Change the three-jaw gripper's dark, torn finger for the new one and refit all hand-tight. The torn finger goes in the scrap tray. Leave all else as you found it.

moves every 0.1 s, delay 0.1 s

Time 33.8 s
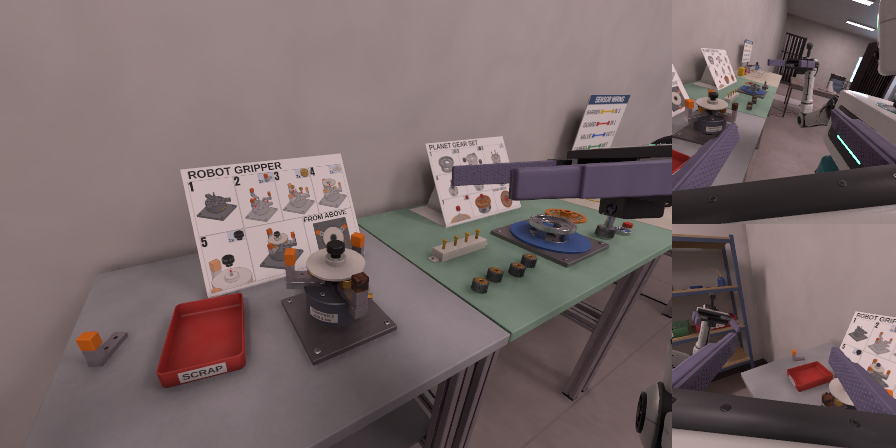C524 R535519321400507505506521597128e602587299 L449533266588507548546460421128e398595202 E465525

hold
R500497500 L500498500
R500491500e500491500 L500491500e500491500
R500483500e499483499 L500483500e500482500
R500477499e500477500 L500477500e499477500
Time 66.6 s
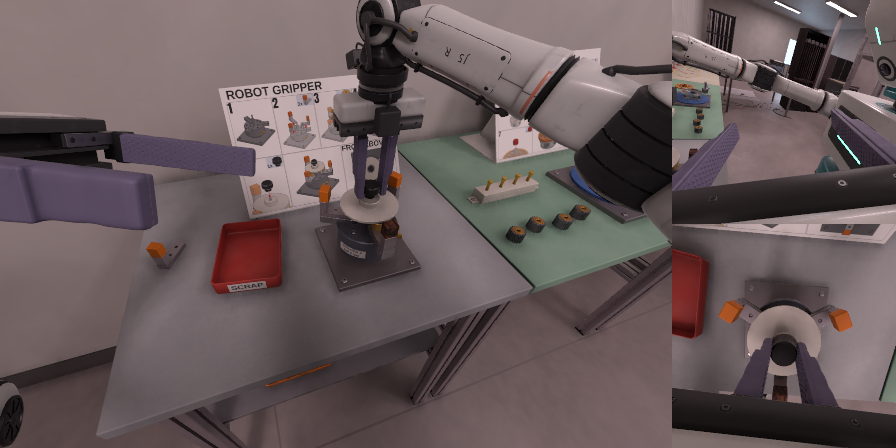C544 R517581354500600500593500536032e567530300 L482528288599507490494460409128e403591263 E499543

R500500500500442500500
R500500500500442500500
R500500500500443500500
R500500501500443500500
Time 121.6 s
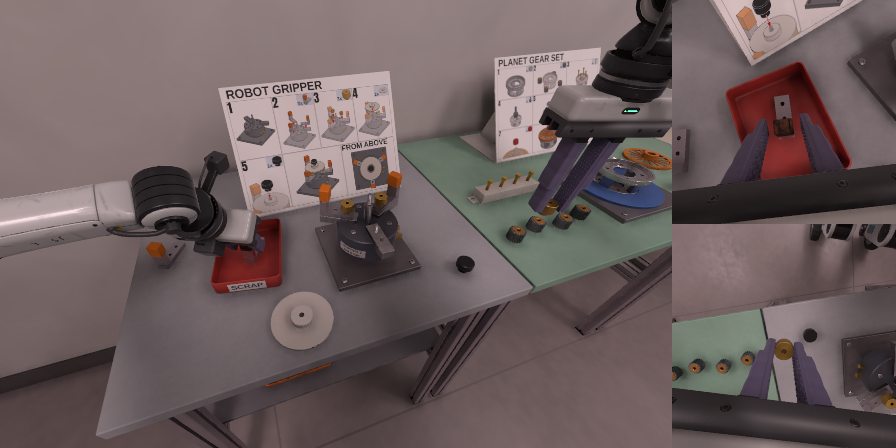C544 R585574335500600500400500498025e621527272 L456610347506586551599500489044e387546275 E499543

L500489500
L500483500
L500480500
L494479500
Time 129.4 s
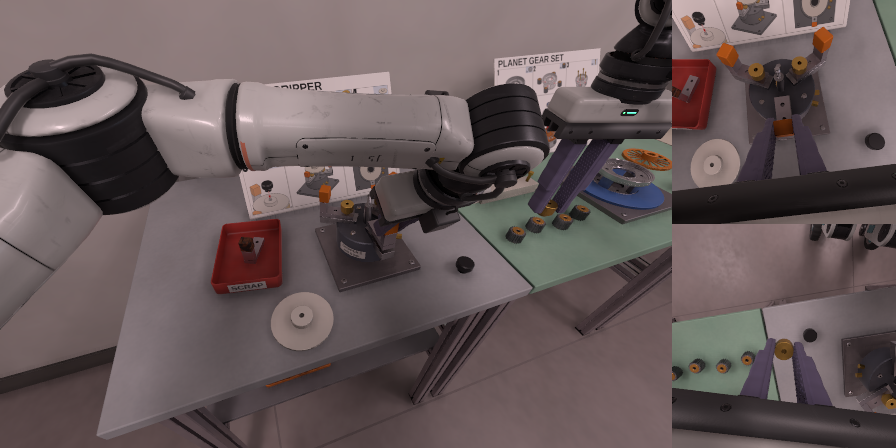C543 R585576334500600500400500499025e621529271 L523587335484585550595500531023e459527294 E499543

L500508499
L500505500
hold
L500502500499500501500
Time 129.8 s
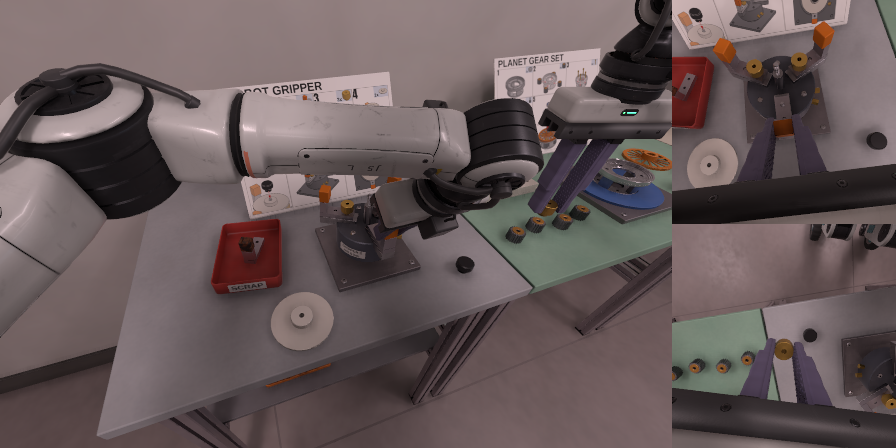C543 R585575334500600500400500499025e621529271 L523589334484585550595499531023e459528294 E499543

hold
hold
L499502500500500500537
hold
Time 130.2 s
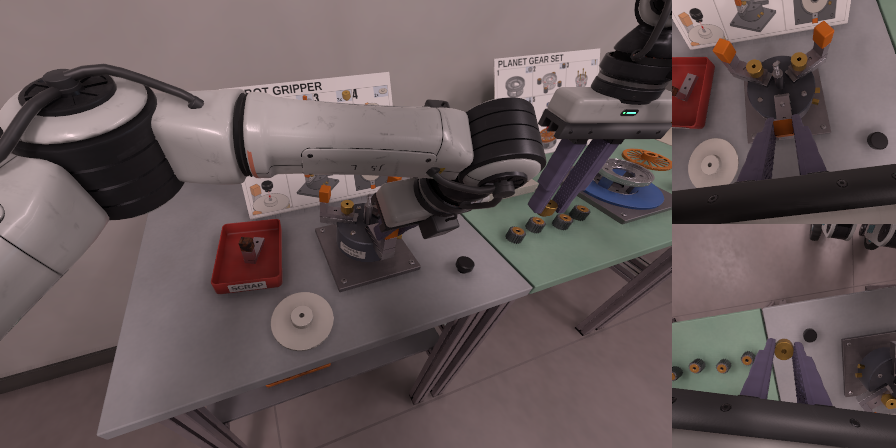C543 R585576334500600500400500499025e621529271 L523589335483585549595500531023e460528294 E499543

hold
hold
hold
hold
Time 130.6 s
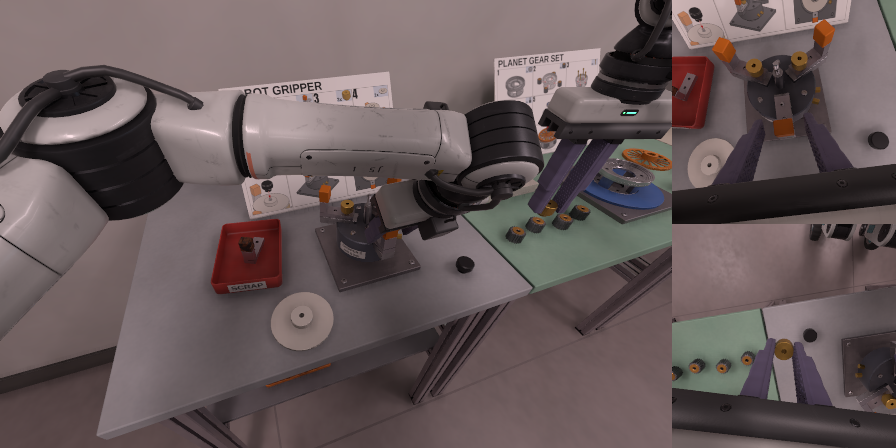C543 R585576334500600500400500499025e621529271 L523590335483585549595500531060e460528294 E499543

L500499500
L500493500
R499499500 L500485500
R495494501500499500500 L500480500
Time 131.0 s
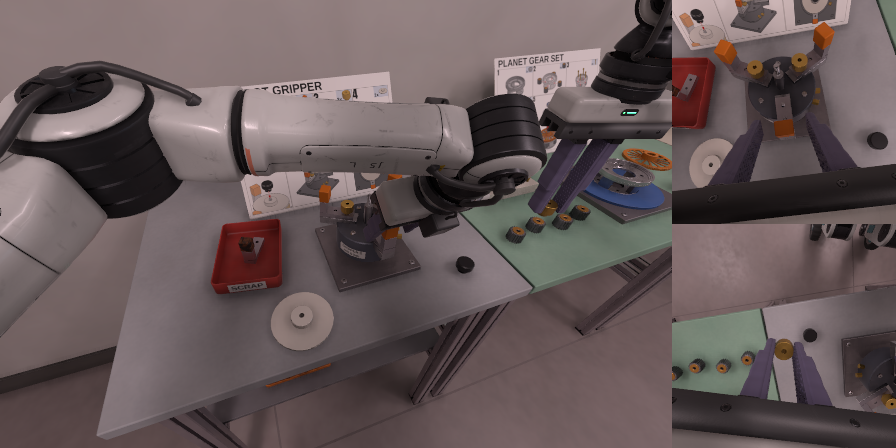C543 R585576334500600500400500499025e621529271 L523588334483585549595500531060e460527294 E499543

R489488502500497500500 L499478499499501499500
R477487504500495499500 L492478495498506500500
R464488505500493499500 L483480490498512500500
R451491507500491500500e474489522 L469495482498517500500
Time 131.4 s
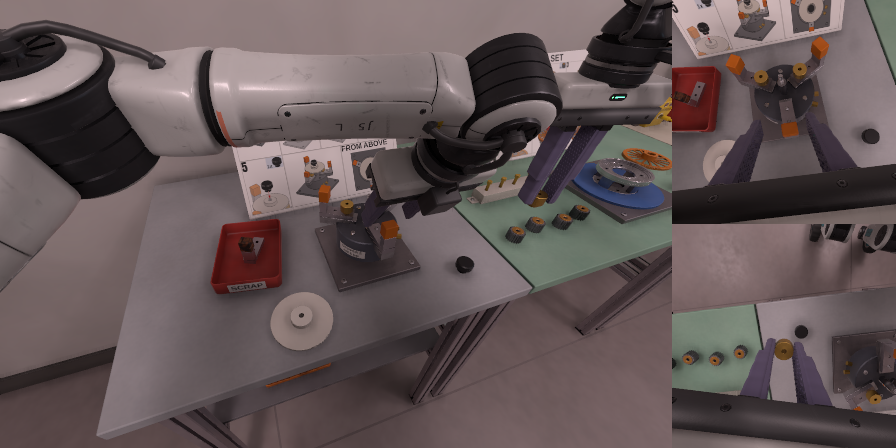C543 R577571335500600500400500493025e618527274 L521578333487586549597501525060e456523294 E499543

R444495509500490500500e469484522 L459512476497520500500
R442500509500490500500e466487523 L456527474497521500500
R442503509500490500500e463493523 L458535475498522500500
R443508509501490501500 L460540476499522500500
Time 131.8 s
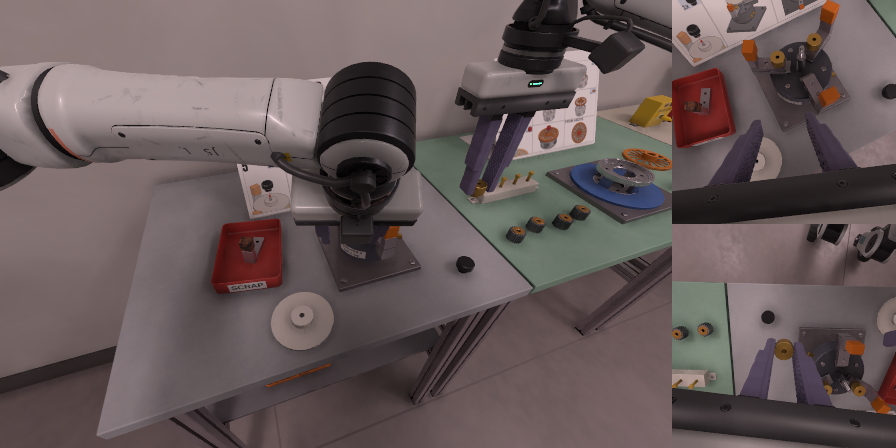C543 R557568340501600500402501480025e605520287 L506581327500587549600500500060e432523297 E499543

R444513508501490501500 L463542477500521500500
R446519508500490501500 L470541481500519500500
R451525508500490500500 L478538485500517500500
R464531506501491500500 L487530491501513500500
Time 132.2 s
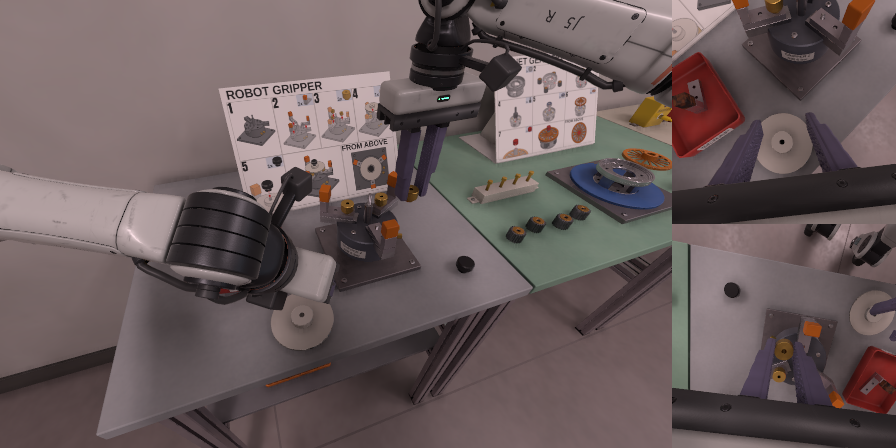C543 R528575346500600499407500464025e586521298 L488600318517587546594500465060e404534293 E499543

R477533504501493501500 L493521495501508500500
R490527502500496501500 L498510498
R497519501500498500500
R499509500 L500500500500500500500
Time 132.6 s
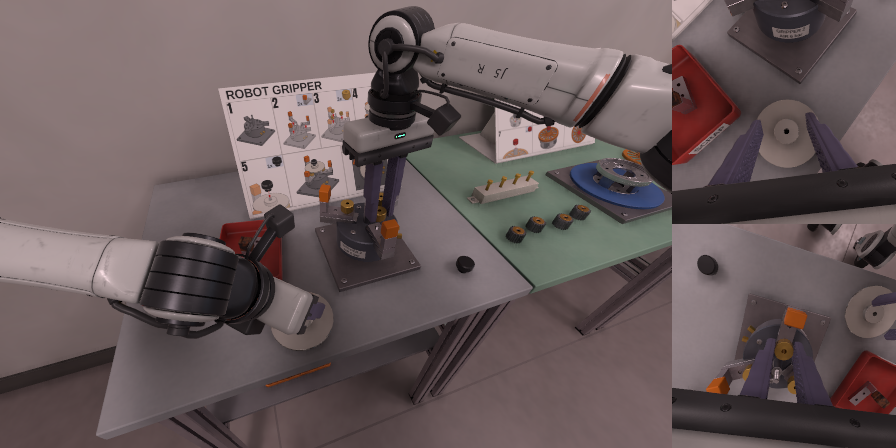C544 R521587345500600500411500455025e579527298 L487608313522586545590500456060e398540284 E499543

R500503499
hold
hold
R500501500
R500502500
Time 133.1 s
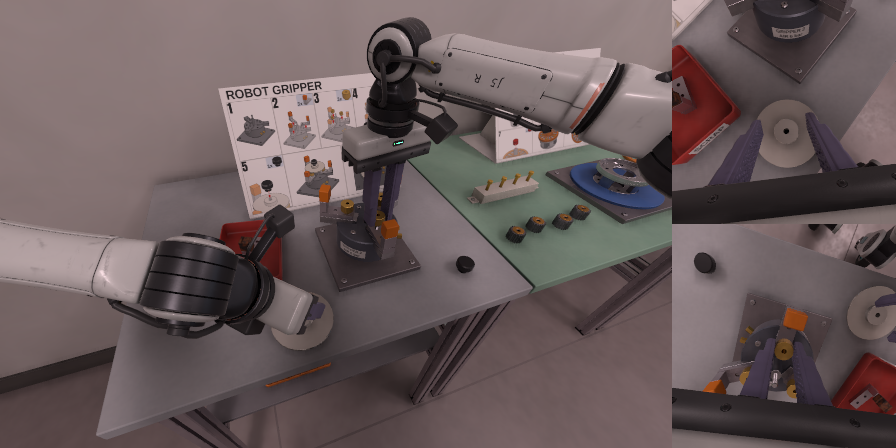C544 R520589344500600500411500455025e579528298 L487608313522586545590500456060e398540284 E499543

R500503500
R500504500
R501504500
R500503500
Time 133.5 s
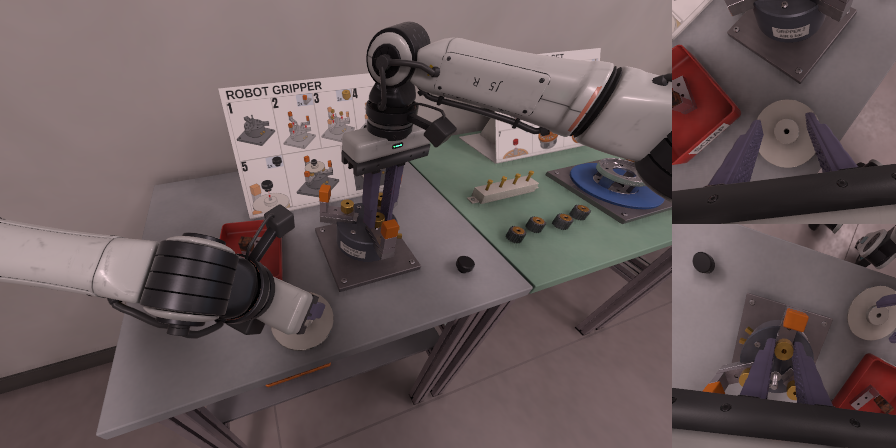C544 R520590344500600500411500455025e579529298 L487608313522586545590500456060e398540284 E499543

R500502500
hold
hold
R500502500500524501500
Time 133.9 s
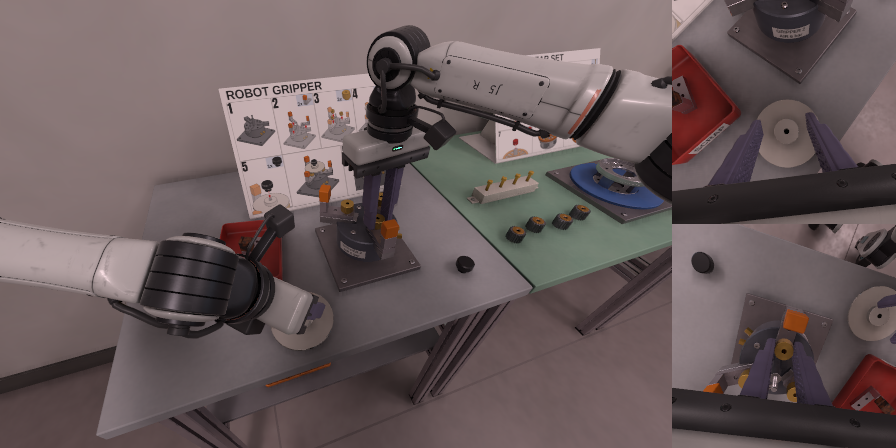C543 R520592344500600500411500455025e579530297 L487609312522586545590500455060e397542284 E499543

R500502500500549501500
R500502500500559500500
R500502500500560500500e499495500
R500502500500560500500
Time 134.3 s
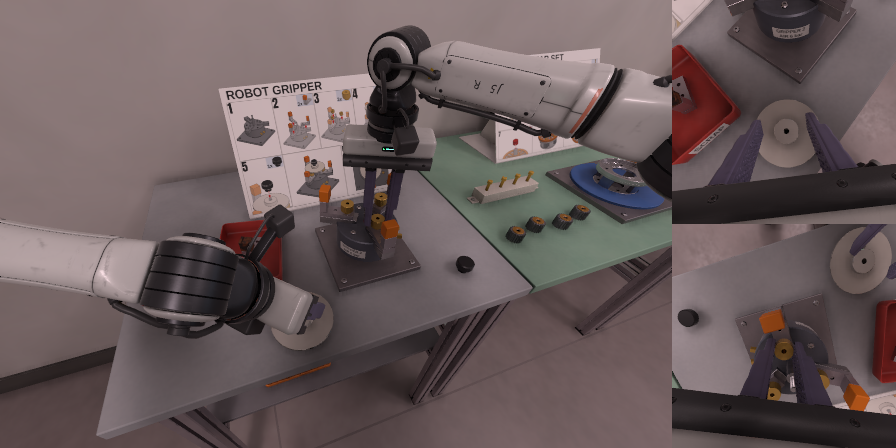C544 R520591344500600500402500522025e580529298 L487608313522586545590500456060e398540284 E499543

R500502500500560500500
R500502500500560500500
R500502500500559500500
R500502500500559500500
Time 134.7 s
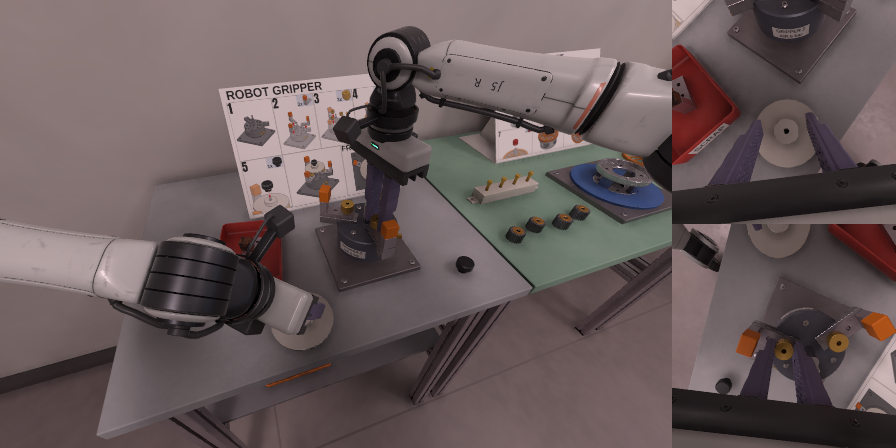C543 R520592344500600500447500585025e579528297 L487609312522586545590500455060e397542284 E499543

R500502500500560500500
R500502500500560500500e500494499
R500502500500560500500
R500502500500560500500
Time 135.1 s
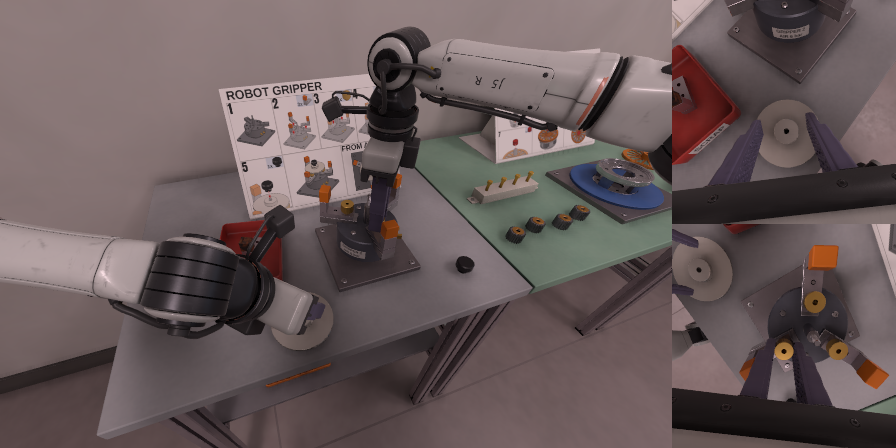C543 R520592344500600500543500590025e579527297 L487609312522586545590500455060e397542284 E499543

R500502500500559500500
R500502500500559500500
R500502500500559500500
R500502500500559500500
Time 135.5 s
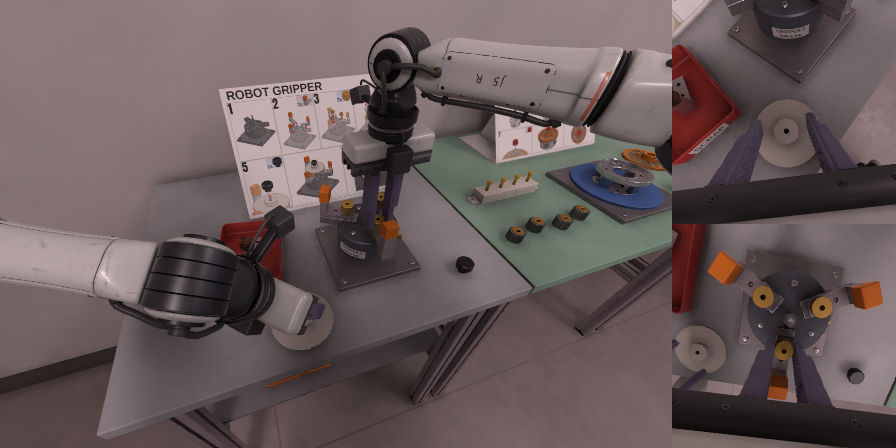C543 R520593344500600500597500523025e579525297 L487609312522586545590500455060e397542284 E499543

R500502500500560500500
R500502500500560500500e499492498
R500502500500559500500
R500502500500559500500
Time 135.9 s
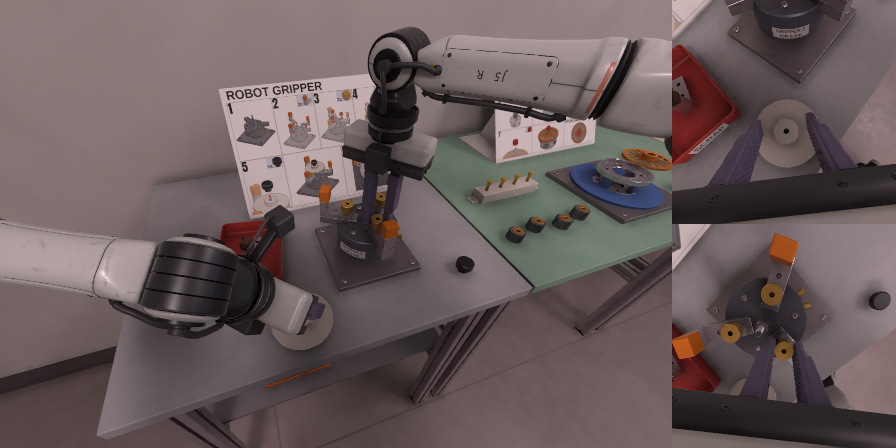C543 R520592344500600500585500448025e579523296 L487609312522586545590500455060e397542284 E499543

R500502500500559500500
R500502500500559500500
R500502500500556500500
R500502500500535500500
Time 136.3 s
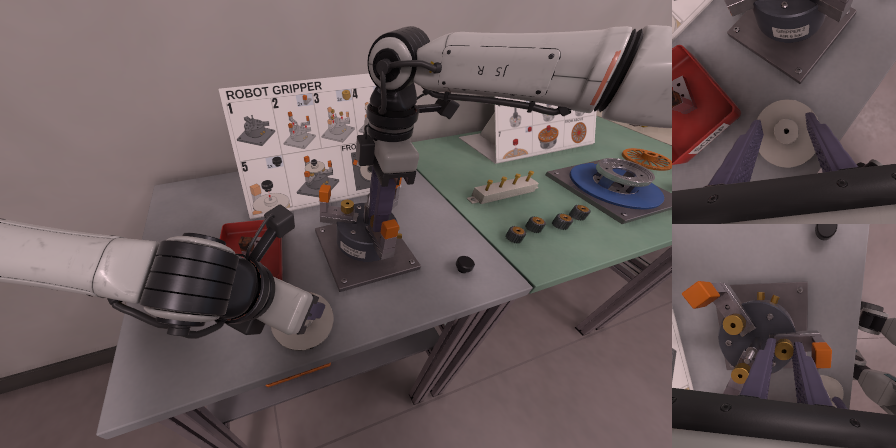C543 R520592344500600500503500400025e578520295 L487609312522586545590500455060e397542284 E499543

R500502500500512500500
R500502500500502500500
hold
R500502500500500500510
R500502500500500500509
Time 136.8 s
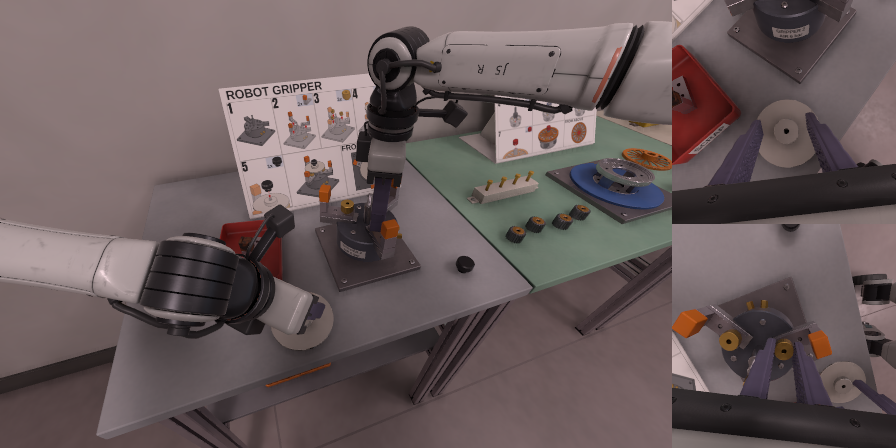C543 R520592344500600500482500402025e578519295 L487609312522586545590500455060e397542284 E499543

hold
hold
R500500500500495500500
R500499500500475500500
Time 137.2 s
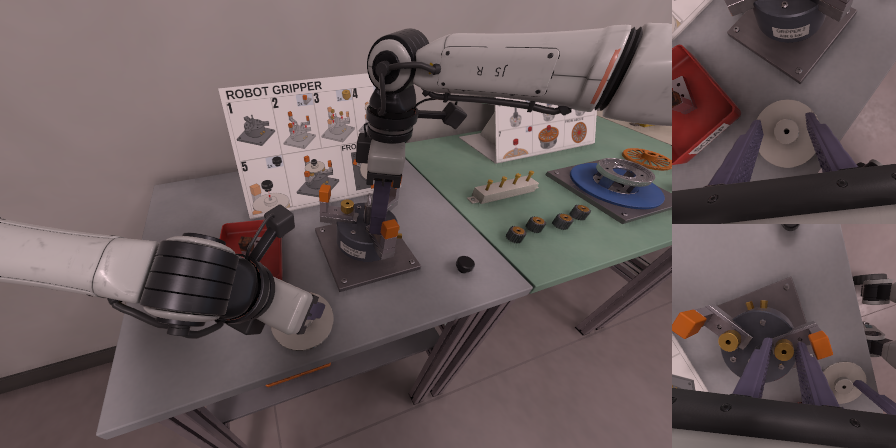C544 R520592344500600500482500402034e578518296 L487608313522586545590500456060e398540284 E499543

R501499501500453500500
R501500501500443500500
R500500500500442500500
R500500500500441500500
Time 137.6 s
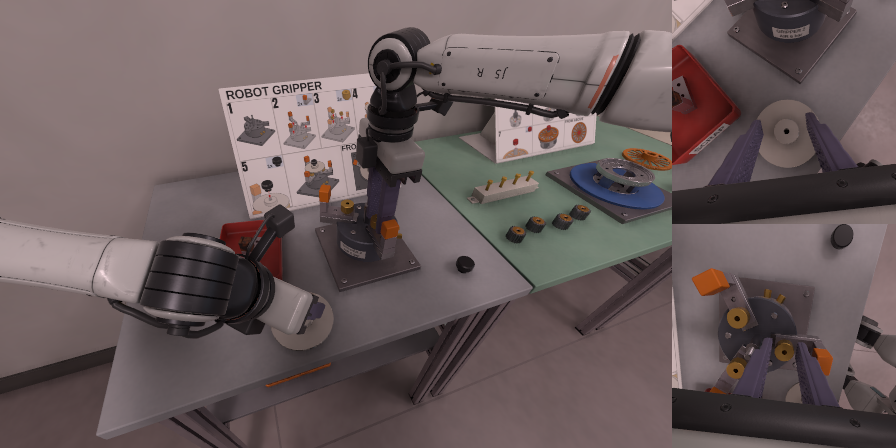C543 R521593344500600500529500404034e578522296 L487609312522586545590500455060e397542284 E499543

R500500500500441500500
R500500500500441500500
R500500500500441500500e501502500
R499500500500442500500
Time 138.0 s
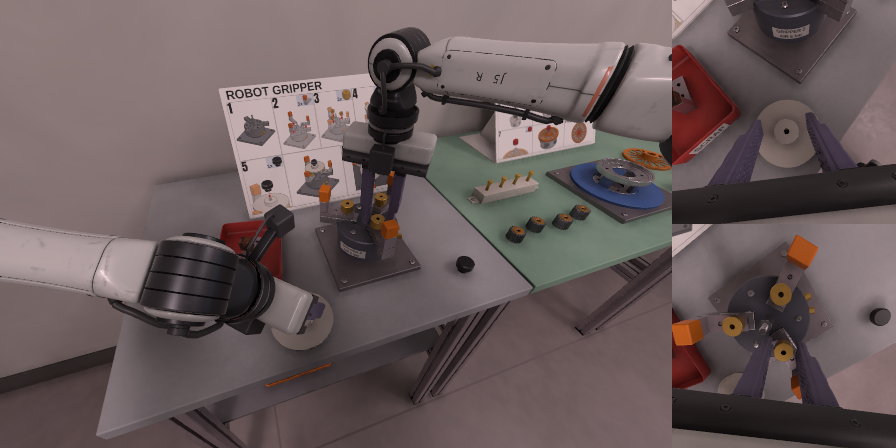C543 R521593344500600500596500472034e579524296 L487609312522586545590500455060e397542284 E499543

R499500500500442500500
R500500500500441500500
R500500500500441500500
R500500500500441500500
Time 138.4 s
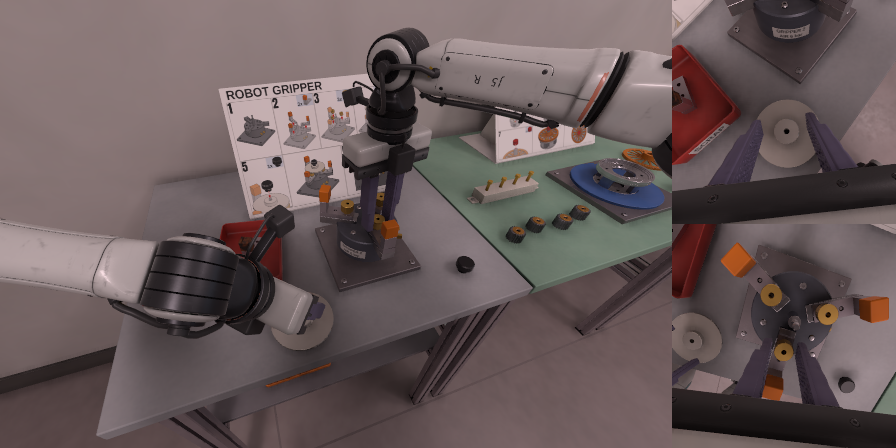C543 R520593344500600500582500557034e579526297 L487609312522586545590500455060e397542284 E499543

R500500500500441500500
R500500500500441500500
R500500500500441500500
R500500500500442500500
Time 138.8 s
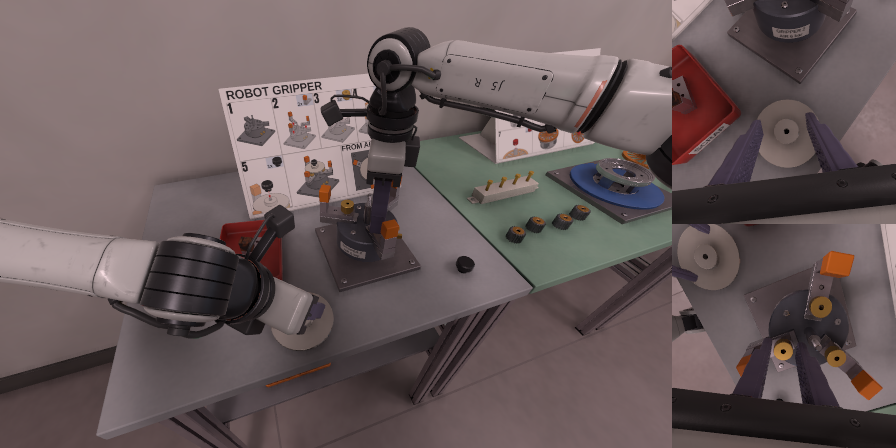C543 R521593344500600500508500600034e579528297 L487609312522586545590500455060e397542284 E499543

R500500500500442500500e500500500
R500500500500441500500
R500499500500441500500
R500500500500441500500
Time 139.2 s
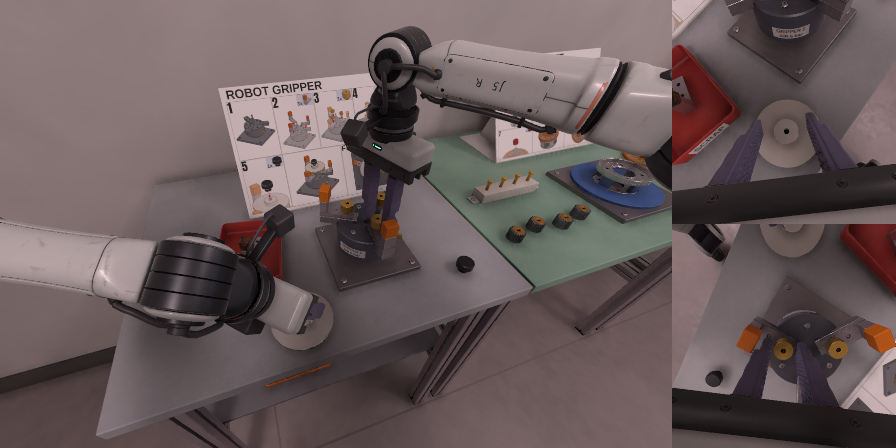C544 R520591344500600501427499569034e580527298 L487608313522586545590500456060e398540284 E499543

R500500500500441499500
R500500500500442499500
R500500500500446500500
R500500500500466500500
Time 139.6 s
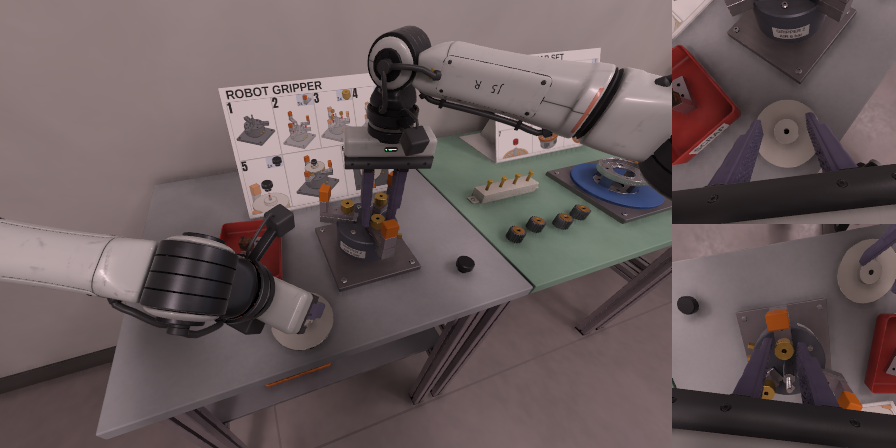C544 R520591344500600500401500487034e580529298 L487608313522586545590500456060e398540284 E499543

R500500500500487500500
R500500500
hold
R500500500500501500467
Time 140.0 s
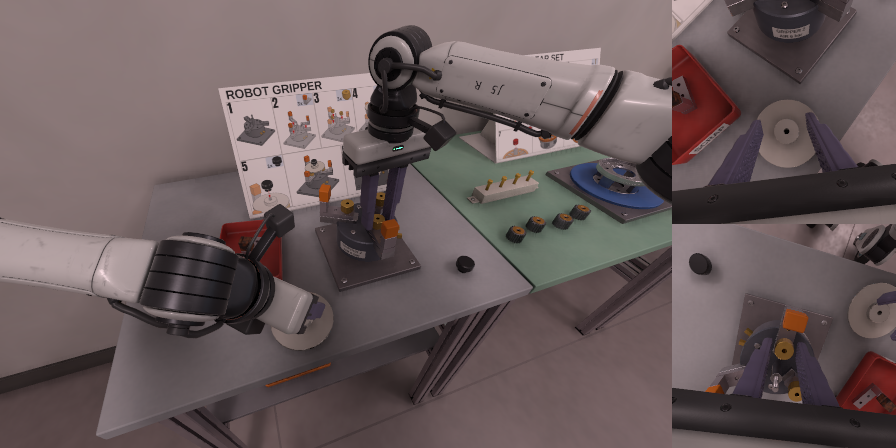C544 R520591344500600500410500457034e580529298 L487608313522586545590500456060e398540284 E499543

hold
R500500500
hold
hold
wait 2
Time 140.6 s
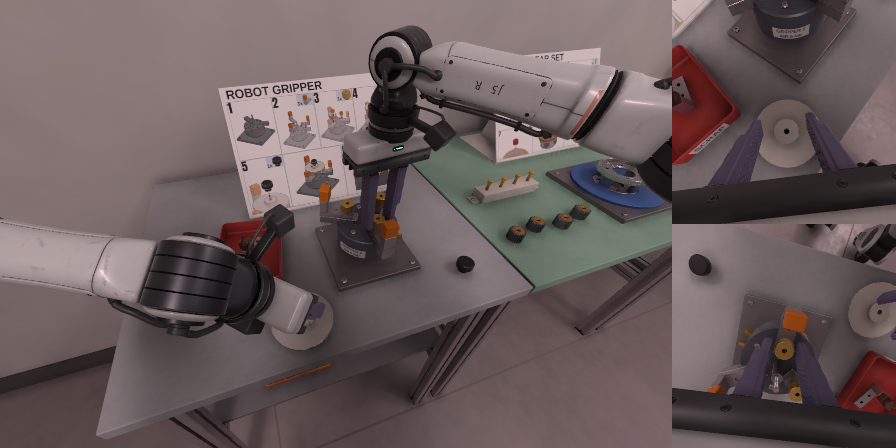C544 R521591344500600500409500458034e580529298 L487608313522586545590500456060e398540284 E499543

hold
hold
hold
R500500500500504500500
R501500500500525500500
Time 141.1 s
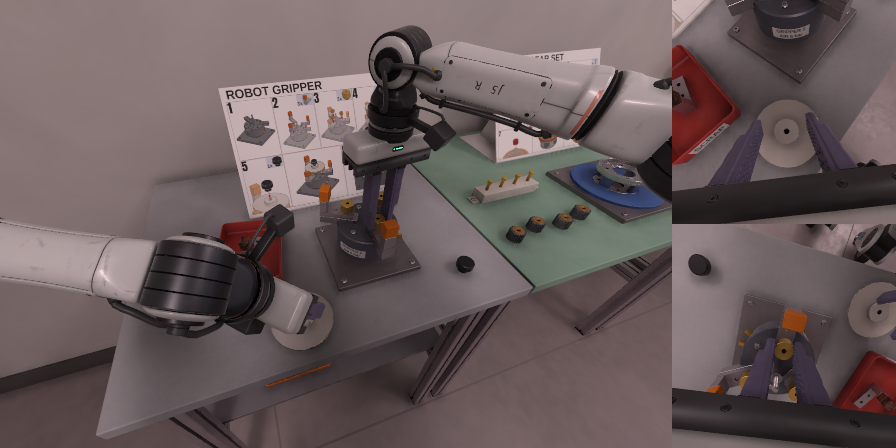C544 R520591344499600500409500458024e580529298 L487608313522586545590500456060e398540284 E499543

R501500500500547500500
R500500500500557500500e499495500
R500500500500559500500
R500500500500559500500
